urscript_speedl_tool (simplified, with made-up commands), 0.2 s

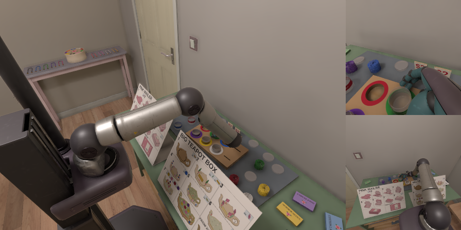R 207 768 774, -49 72 49, 71 0 70, 57, tips 15 10 124, 24 83 125, 7 82 124, -10 42 58, -22 40 52. Base. Camera 816, -4 62 78, 100 7 0

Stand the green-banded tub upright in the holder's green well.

speedl(in_tool([0.000, 0.000, 0.000, 0.00, 0.00, 0.00]), a=5)
rq_move(92)
set_thumb([0.000, 0.006, -0.001])
set_index([0.000, 0.000, 0.000])
set_middle([0.000, 0.013, 0.000])
set_ring([-0.003, 0.003, 0.009])
set_little([-0.005, -0.001, -0.002])
set_base([0.000, 0.000, 0.00])
